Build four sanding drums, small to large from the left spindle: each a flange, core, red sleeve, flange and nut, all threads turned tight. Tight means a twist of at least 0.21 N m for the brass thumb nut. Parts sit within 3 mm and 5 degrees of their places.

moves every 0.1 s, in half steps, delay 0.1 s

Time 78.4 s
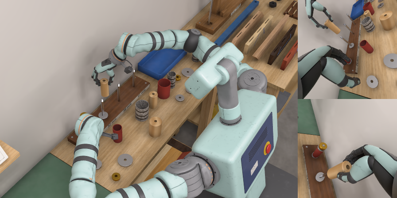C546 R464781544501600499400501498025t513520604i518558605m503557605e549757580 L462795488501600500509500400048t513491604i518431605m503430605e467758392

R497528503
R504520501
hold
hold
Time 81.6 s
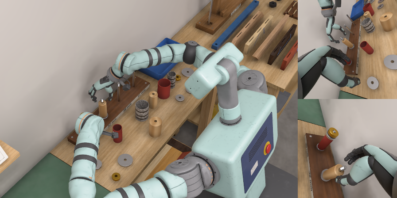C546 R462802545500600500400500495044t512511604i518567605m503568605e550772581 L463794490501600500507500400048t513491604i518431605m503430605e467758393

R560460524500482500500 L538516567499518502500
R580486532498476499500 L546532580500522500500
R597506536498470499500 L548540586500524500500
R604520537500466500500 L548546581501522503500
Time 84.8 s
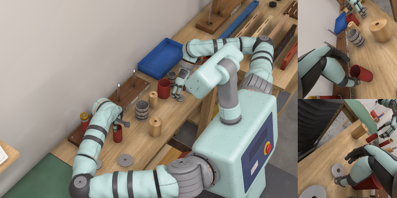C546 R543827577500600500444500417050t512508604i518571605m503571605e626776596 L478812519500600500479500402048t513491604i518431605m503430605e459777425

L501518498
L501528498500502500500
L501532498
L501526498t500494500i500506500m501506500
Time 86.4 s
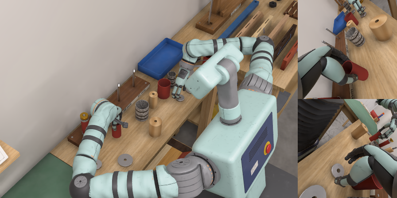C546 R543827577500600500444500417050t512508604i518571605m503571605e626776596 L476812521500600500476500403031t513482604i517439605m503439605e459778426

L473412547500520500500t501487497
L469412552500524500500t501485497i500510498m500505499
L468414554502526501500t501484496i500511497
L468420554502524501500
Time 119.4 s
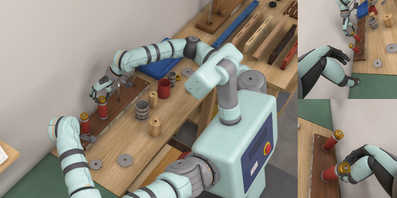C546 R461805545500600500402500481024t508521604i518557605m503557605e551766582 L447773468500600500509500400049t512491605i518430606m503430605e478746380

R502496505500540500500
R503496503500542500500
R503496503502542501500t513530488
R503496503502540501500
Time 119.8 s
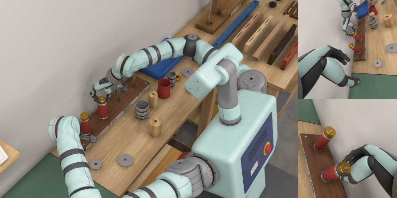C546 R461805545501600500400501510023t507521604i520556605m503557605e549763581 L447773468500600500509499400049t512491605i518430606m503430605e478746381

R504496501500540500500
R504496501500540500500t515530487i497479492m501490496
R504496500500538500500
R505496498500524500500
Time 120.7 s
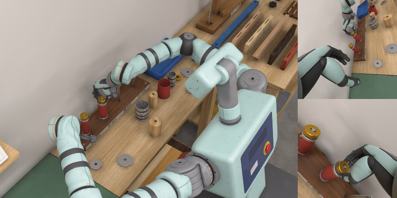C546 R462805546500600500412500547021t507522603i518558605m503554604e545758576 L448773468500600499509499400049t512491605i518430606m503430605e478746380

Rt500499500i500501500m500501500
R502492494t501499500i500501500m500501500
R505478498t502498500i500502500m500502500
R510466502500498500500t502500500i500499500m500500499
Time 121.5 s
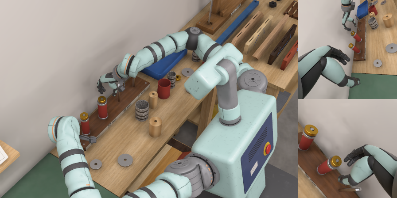C546 R469798549500600500409500542040t508513604i518567606m503564605e551755581 L447773468500600500509500400049t512491605i518430606m503430605e478746380

R597510543500476500500t503494500m501506500
R597512543499476497500i500501500
R597512543499478497500t501499500
R599514543500478500500t501500500m500501500
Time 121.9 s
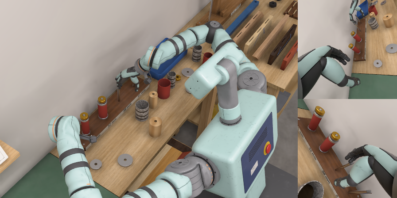C546 R489801559500600500403500526055t512505604i518573606m504573605e571757594 L448773468500600500509500400049t512491605i518430606m503430605e478746380

R599514543500476500500
R599514543501476498500
R596514545499476497500
R593514541499476497500
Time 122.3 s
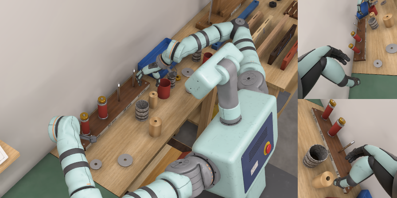C546 R510804568499600501400499509056t513505604i518573605m504574605e597757600 L448773468500600500509500400049t512491605i518430606m503430605e478746380

R577510533500480500500
R559506525500486500500
R549506522501488498500
R547506523501488498500
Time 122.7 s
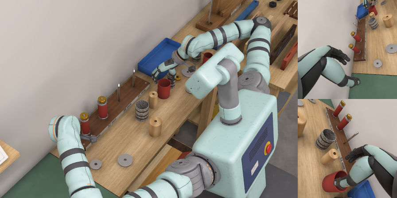C546 R526807576499600500400499495056t513505604i518573605m504574605e618753597 L448773468500600500509499400049t512491605i518430606m503430605e478746381

R549506522500490500500
R549508522498490499500
R548508521498488499500
R548508521500488500500
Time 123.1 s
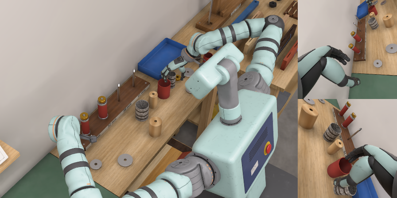C546 R536809581499600500401499487056t513505604i518573605m504574605e629748593 L448773468500600499509499400049t512491605i518430606m503430605e478746381

R547512518500490500500
R547516518500490500500
R546518520501488498500
R544520519501488498500
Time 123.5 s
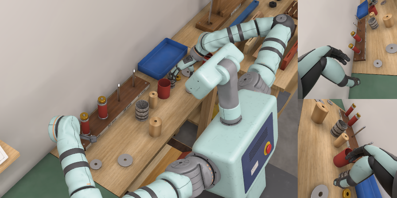C546 R546812585499600500402499479056t513505604i518573605m504574605e636743588 L448773468500600499509499400049t512491605i518430606m503430605e478746381

R537524515500490500500
R532530512500492500500
R528534511500494500500
R526534510503494499500
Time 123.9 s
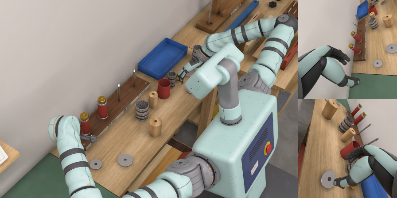C546 R553819589499600499404499472056t513505604i518573605m504574605e639741585 L448773468500600499509499400049t512491605i518430606m503430605e478746381

R519534507
R510534502500498500500
R504520500
hold
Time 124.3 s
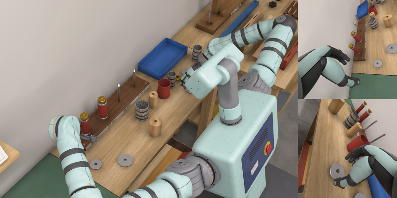C546 R556827590499600500405499470056t513505604i518573605m504574605e638743587 L448773468500600499509499400049t512491605i518430606m503430605e478746381

R503498499
hold
R501498498
R501508498500498500500
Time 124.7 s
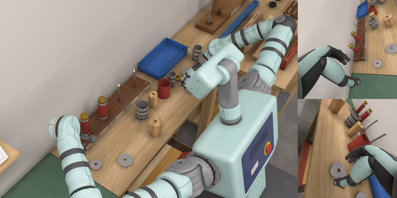C546 R556827590499600500405499470056t513505604i518573605m504574605e638743587 L448773468500600499509499400049t512491605i518430606m503430605e478746381

R501520498
R500526500
R501526498t500504500i500497500m500497500
R501516498t500509500i500492500m500492500
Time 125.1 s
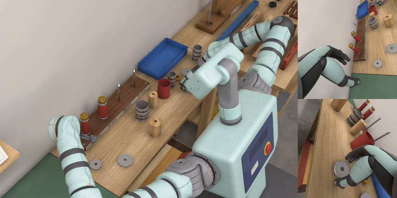C546 R556832590499600500405499469056t513505604i518573605m504574605e636745588 L448773468500600499509499400049t512491605i518430606m503430605e478746381

R503506499t500503500i500495500m500494500
R503506499t500506500m500499500
Rt501511500i500494500m500499500
Rt501512500
hold
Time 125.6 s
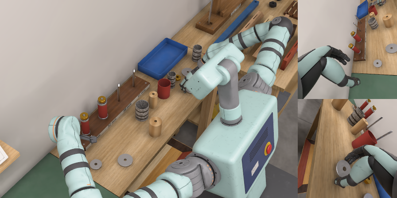C546 R556833590499600500405499469049t512507604i518570605m504569605e636746589 L448773468500600500509500400049t512491605i518430606m503430605e478746381

Rt501511499i500494499m500498500
Rt501511499i500494499m500498500
hold
R500502500t501510499i499494500m500497500
R502486501
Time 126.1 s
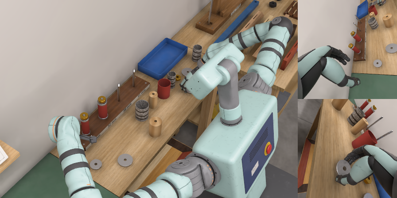C546 R556833590500600500405500469041t512513604i518566605m504567605e636746589 L448773468500600500509499400049t512491605i518430606m503430605e478746381

R500464500
R489434496500502500500
R478416489500504500500
R470428488502506501500
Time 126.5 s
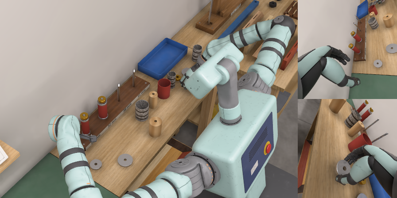C546 R555826590500600500405500470041t513513604i517567606m503567605e637743587 L448773468500600499509499400049t512491605i518430606m503430605e478746381

R463450490499508502500
R461462491499508502500
R459466488500508500500
R458470486500508500500
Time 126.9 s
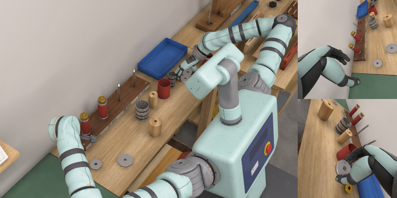C546 R547814588500600500403500475041t513513604i517567606m503567605e637742587 L448773468500600499509499400049t512491605i518430606m503430605e478746381

R454474486499508502500
R452476485499510502500t500509499i500493499m500496499
R452478485500510500500
R452482485502510501500e456518524
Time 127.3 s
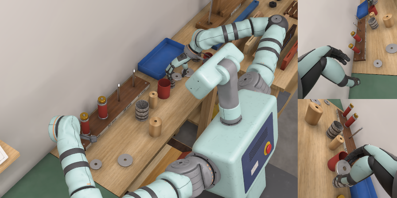C546 R537808585500600500402500481041t513513604i517567606m503567605e631747591 L448773468500600499509499400049t512491605i518430606m503430605e478746381

R452484485499510502500
R452484485499508502500
R448486484500510500500
R429482478500514500500
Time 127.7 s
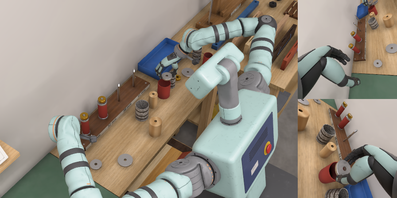C546 R526805582500600500401500488040t512513605i518566605m503566605e621750596 L448773468500600499509499400049t512491605i518430606m503430605e478746381

R408478472500518500500
R400474471502520501500
R398474470501520503500
R398474468501520503500
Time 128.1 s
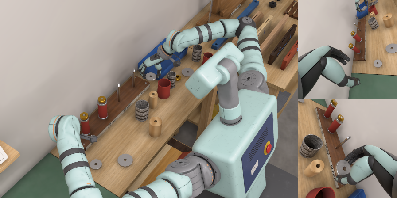C546 R507801576501600500400501501040t512513605i518566605m503566605e601755600 L448773468500600499509499400049t512491605i518430606m503430605e478746381

R402476470501520503500
R408480472501518503500e396496476
R417488476501516503500e410496473
R444502484500510500500
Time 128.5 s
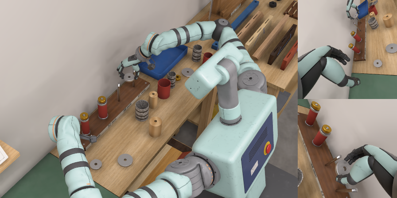C546 R485797570500600500401500515040t512513605i518566605m503566605e577756596 L448773468500600499509499400049t512491605i518430606m503430605e478746381

R471510493500506500500
R493510497
hold
hold
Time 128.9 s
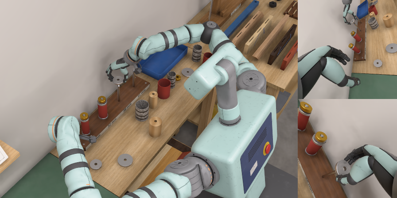C546 R477799567500600500402500521040t512513605i518566605m503566605e568756593 L447773468500600499509499400049t512491605i518430606m503430605e478746380

Rt499510498
hold
R503502499499500502500
R503506499
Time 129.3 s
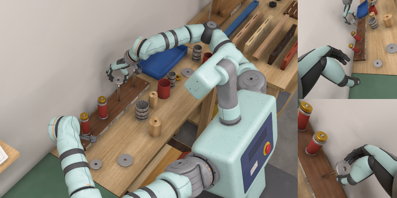C546 R477799567500600500402500521040t511513604i518566605m503566605e568756593 L447773468500600499509499400049t512491605i518430606m503430605e478746380

R503508499
R503510499
R503514499
R503518499t502510499
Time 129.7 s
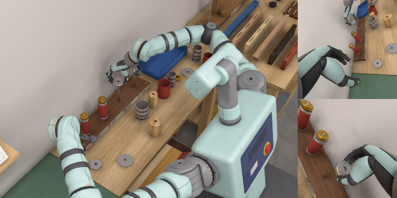C546 R477802567499600500402499521040t511513604i518566605m503566605e568758593 L448773468500600499509499400049t512491605i518430606m503430605e478746381

R504524500
R504526501499500502500
R503528503490500505500
R502528505476500506500
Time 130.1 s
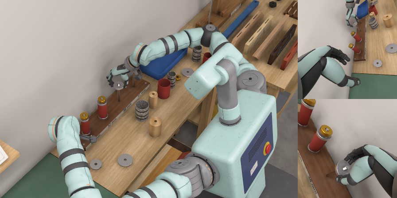C546 R477807567499600500402499521040t512513604i518566605m503566605e568761593 L447773468500600499509499400049t512491605i518430606m503430605e478746381

R504528506469500507500
R504530506469500507500
R504530506471500508500
R504530506474500507500
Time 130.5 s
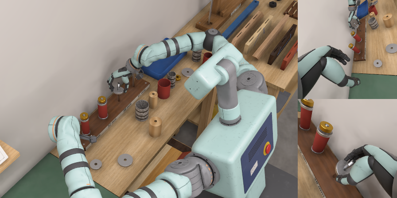C546 R477814567495598479402499521040t512513604i518566605m503566605e573768595 L448773468500600500509499400049t512491605i518430606m503430605e478746381

R503534503483500504500
R504538501
R502536501
R502532501t499508500i500495500m500498500
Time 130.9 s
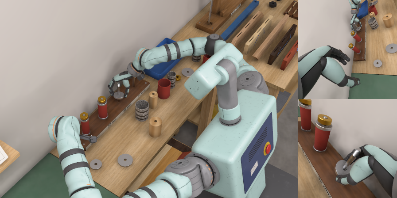C546 R477822568492594467402499521040t513513604i518566605m503566605e575775596 L448773468500600499509499400049t512491605i518430606m503430605e478746380

R503524499t500503500i500499500m500499500
R503516499t500499500i500501500m500501500
Ri500501500m500501500
R504502501t500498500i500502500m500503501
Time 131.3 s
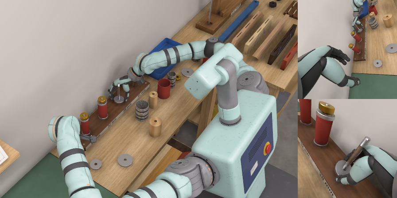C546 R477827567492594467402499521042t513512605i518567606m503566604e575778595 L448773468500600499509499400049t512491605i518430606m503430605e478746381

Rt500498500i500503500m500504501
Rt500494500i500506500m500507501
Rm499510501
Rm499511501
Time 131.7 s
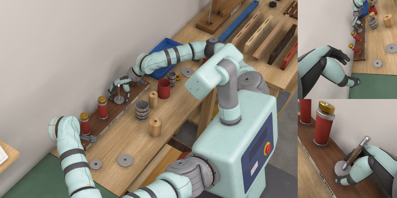C546 R477827568492594467402499521047t513509605i518570606m504566604e575778595 L448773468500600499509499400049t512491605i518430606m503430605e478746381

R502498501m499511502 L504496501
R500482500m499510502 L507488509
R501460498m499509501 L515480521500502500500
R503428499m500499500 L534490544500504500500
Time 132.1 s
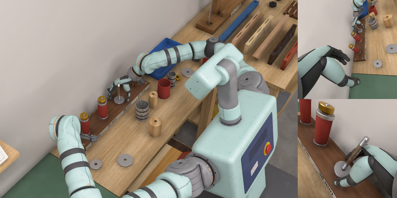C546 R477826568492594467402499521058t512505605i518573606m503577606e575778595 L448772469500600499509499400049t512491605i518430606m503430605e478746381

R504406500m500495500 L552506566502506501500
R511402504500502500500 L559520579502508501500e457522560
R522406509500506500500t500501500m500499500 L561528584500508500500
R542422523503514499500t500502500m500500499 L563530585500508500500
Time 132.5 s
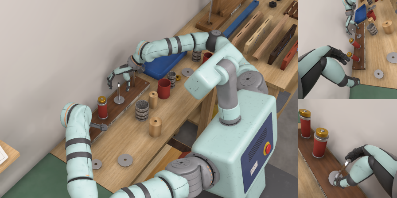C546 R478806568491594468403499522057t513505605i518573606m503575606e578765597 L458775484500600499504499400049t512491605i518430606m503430605e468751394

R563444536505522498500t500507500i499496500m500498499 L563530585502508501500
R581466545508530497500t500502500i500499500m500499500 L563530585502508501500
R592482549509532495500t500499500i500501500m500498500e581464506 L563532585502508501500
R593496552507534494500i500502500e584466501 L563532585502508501500
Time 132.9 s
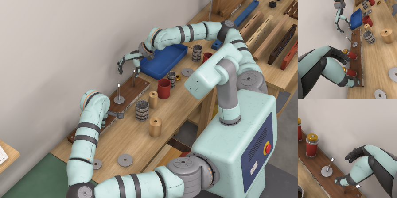C546 R490796576488595473407499537051t513509605i518571606m503574605e589758599 L470781501500600499499499400049t512491605i518430606m503430605e461755408

R593506552507534494500 L561532584502508501500
R593512552507534494500 L561532584502508501500
R595512553507534494500 L561532584503508499500
R595512553507534492500 L559532584502508501500
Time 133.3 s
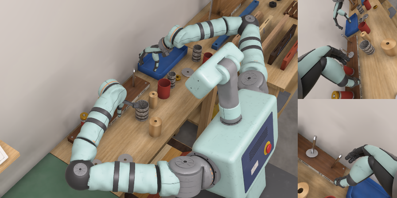C546 R510797588485597482420499560054t512506605i518573606m503573605e608752599 L483789520499600499492499400049t512491605i518430606m503430605e458760429

R593510552507534492500 L559532584502506501500
R592510551506534491500 L559532584502506501500
R592510551506534491500 L559532584503508499500
R592510551506534491500 L559532584503508499500
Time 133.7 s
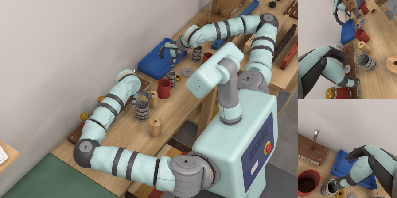C546 R532800602486599491440499580054t512506605i518573606m503573605e629745592 L497797542499600499486499401049t512491605i518430606m503430605e463766456

R592510551504534491500 L558534581502508501500
R590510550504534491500 L555536578502506501500
R590510550504534489500 L547540570502506501500
R592508551504534489500 L532538549
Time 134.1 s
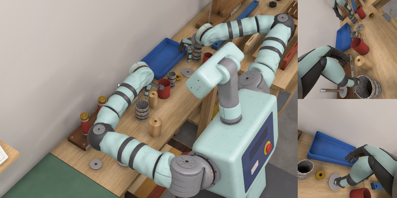C546 R550803613490599496460499592054t512506605i518573606m503573605e637741587 L509804558499600499481499402049t512491605i518430606m503430605e471769471

R590508550502534490500 L516534524503502499500
R585514546501534492500e517496485 L506520507
R576520543501530492500 L500506500
R551524529502520494500
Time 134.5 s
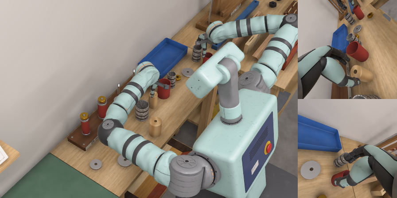C546 R570806625496600499485500599054t513506605i518573606m503573605e643738581 L513812566500600500479500402049t512491605i518430606m503430605e476774477

R530526516502510494500
R513516505501504496500
hold
hold
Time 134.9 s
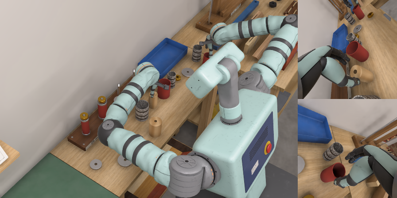C546 R577812630500600500495500600054t513506605i518573606m503573605e644738581 L513812566500600500479500402049t512491605i518430606m503430605e476774477

hold
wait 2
R499496497
R498494495 L500496496
R498494495 L498496495
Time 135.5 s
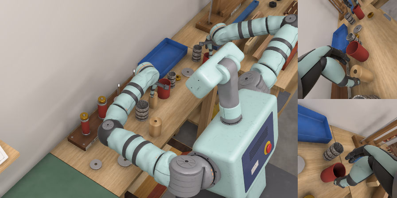C546 R577812630500600501495499600054t513506605i518573606m503573605e643738581 L513812566500600500479500402049t512491605i518430606m503430605e476774477

hold
hold
L503510497
L503524497498500499500
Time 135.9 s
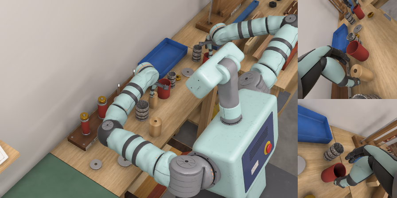C546 R577812630500600501495499600054t513506605i518573606m503573605e643738581 L513812566500600500479500402049t512491605i518430606m503430605e476774477

L501530496
L501530496t500496500i500502500m500503500
L501520496t500494500i500508500m500509500
L499508497t500494500i500511500m500511500
